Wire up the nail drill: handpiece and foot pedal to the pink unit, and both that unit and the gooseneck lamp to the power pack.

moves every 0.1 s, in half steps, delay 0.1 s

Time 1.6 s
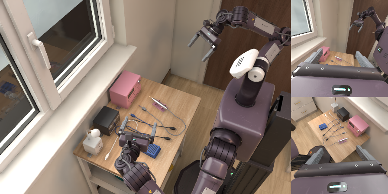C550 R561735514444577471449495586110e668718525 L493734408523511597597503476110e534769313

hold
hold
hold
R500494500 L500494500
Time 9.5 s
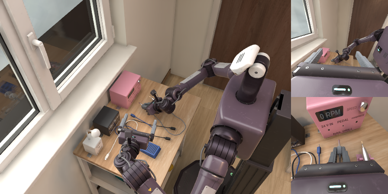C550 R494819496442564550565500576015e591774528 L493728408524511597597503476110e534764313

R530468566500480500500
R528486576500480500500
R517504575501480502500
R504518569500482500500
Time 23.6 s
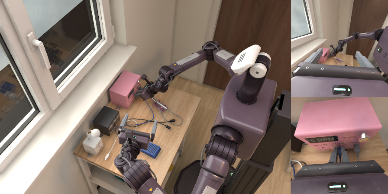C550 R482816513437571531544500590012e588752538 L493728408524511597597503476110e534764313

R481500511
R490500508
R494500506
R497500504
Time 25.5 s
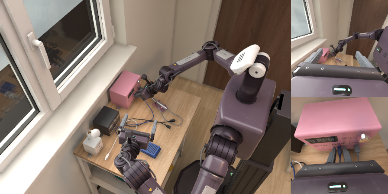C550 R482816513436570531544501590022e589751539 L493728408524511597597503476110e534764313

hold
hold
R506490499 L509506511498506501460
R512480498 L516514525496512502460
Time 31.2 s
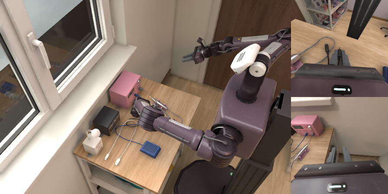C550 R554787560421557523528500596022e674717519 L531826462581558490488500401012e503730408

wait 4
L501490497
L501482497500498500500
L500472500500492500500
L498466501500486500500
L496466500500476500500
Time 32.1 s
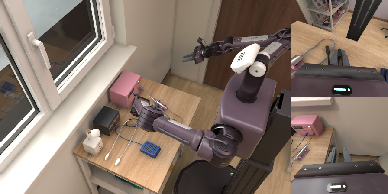C550 R554787560421557523528500596022e674717519 L531822462581558492490500400012e502728406

L494470501500468500500
L488472502502466499500e474498428
L484474504502464499500
L481476503500464500500
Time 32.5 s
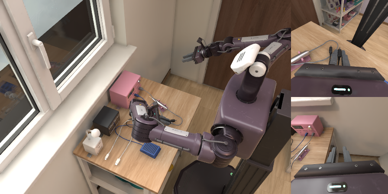C550 R554787560421557523528500596022e674717519 L529816463581558510512500401012e496726391

L480478502500464500500
L479480503500464500500
L476482502500464500500
L473484501502464499500
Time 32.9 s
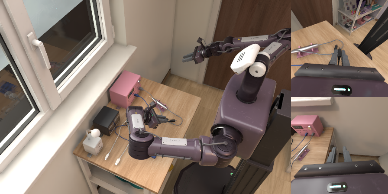C550 R554787560421557523528500596022e674717519 L524811464575558532539500408012e493728374

L470484500502464499500
L470486500500462500500
L470488500500462500500
L470490500500464500500
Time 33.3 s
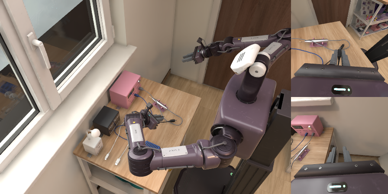C550 R554787560421557523528500596022e674717519 L518808465563558552564500423012e494731360

L469490501501464502500
L466492501501464502500
L465494499502464499500
L467494498502464499500
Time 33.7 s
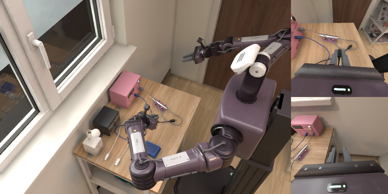C550 R554787560421557523528500596022e674717519 L510806465546558567583500444012e497734349

L465496499500464500500
L465498499500464500500
L467500498500464500500
L464500497501464502500
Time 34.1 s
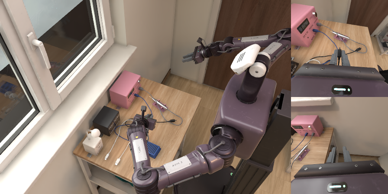C550 R554787560421557523528500596022e674717519 L502805466526558577595500469012e499736342

L464500497501464502500
L466502496500464500500
L466502496500462500500
L466502496500462500500
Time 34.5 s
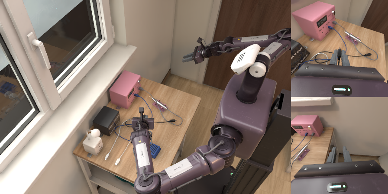C550 R554787560421557523528500596022e674717519 L494806465503558581600500496012e501739338

L463504495500464500500
L466506496500464500500e496504509
L468508495501464502500
L466508496501464502500
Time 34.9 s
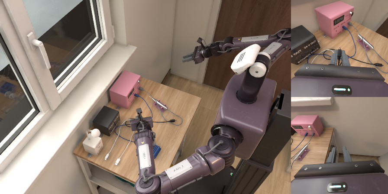C550 R554787560421557523528500596022e674717519 L486807465480558579597499525012e501740338

L468508495500464500500
L467510493500464500500
L468512492500464500500
L469512494500462500500
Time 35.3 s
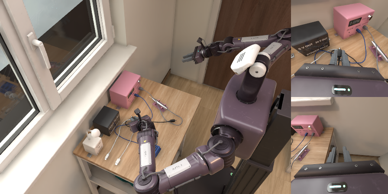C550 R554787560421557523528500596022e674717519 L479809464459558571586500550012e500743341

L470512496500462500500
L472512495501464502500
L472514495501464502500
L472514495500464500500
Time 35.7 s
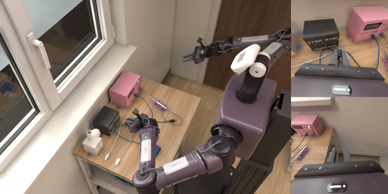C550 R554787560421557524528500596022e674717519 L472812463441558556569499573012e499748348

L475514496498466501500
L478512498498474501500
L482508501500482500500
L487502501500490500500
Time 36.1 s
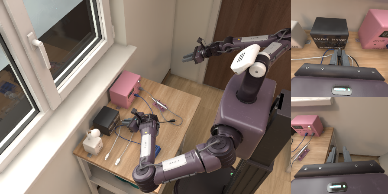C550 R554787560421557523528500596022e674717519 L466816463429558540549500587012e499754356

L493500499500496500500
hold
L499498498
hold
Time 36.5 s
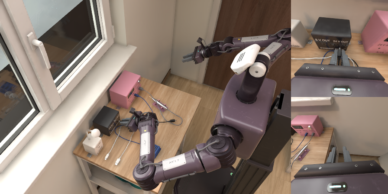C550 R554787560421557523528500596022e674717519 L464816464427558536545500590012e499756358

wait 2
L500500500
L496500502
L493498504500498500500
L491498505
L493498504
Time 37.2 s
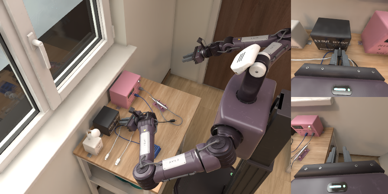C550 R554787560421557524528500596022e674717519 L463816464427558536544500590012e499757359

L492498502
L491498500
L489500506
L487500505
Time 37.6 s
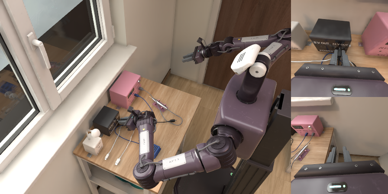C550 R554787560421557524528500596022e674717519 L461816465427558535544500590012e499757360

L485500506
L483500507
L480500509
L482500508
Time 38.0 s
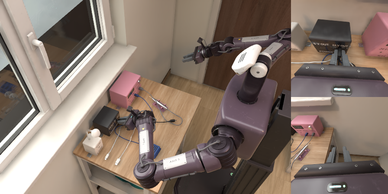C550 R554787560421557524528500596022e674717519 L460816466427559535544500590012e499757361

L487498505
L490498503
L494498501
L500498500
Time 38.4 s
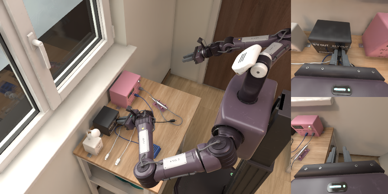C550 R554787560421557524528500596022e674717520 L459816466427559535544501590012e499757361

L504498498
hold
L503498498
hold
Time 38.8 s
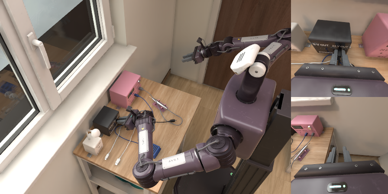C550 R554787560421557524528500596022e674717519 L459816466427558535544500590012e499757361

hold
hold
L503498498502500499510
hold
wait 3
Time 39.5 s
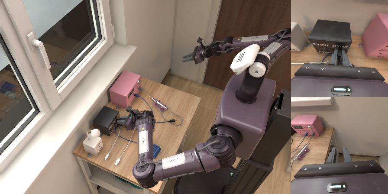C550 R554787560421557523528500596022e674717519 L460816466427558536544500590020e499757361

hold
hold
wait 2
L506492494
L512482493500502500500
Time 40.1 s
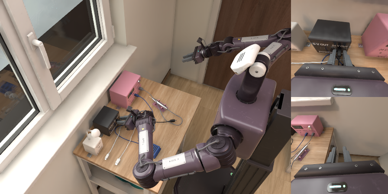C550 R554787560421557523528500596022e674717519 L460816466427558536544500590022e499757361

L518474492500508500500
L523470492501514502512
L528474496501522502500
L530478501500530500500
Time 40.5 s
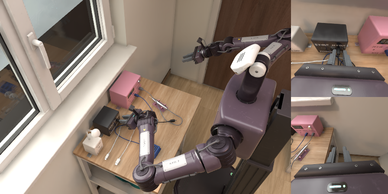C550 R554787560421557523528500596022e674717519 L464810465430558542551500586022e499755357

L533484502500536500500
L534488504500538500500
L535490506500536500500
L536492507500536500500
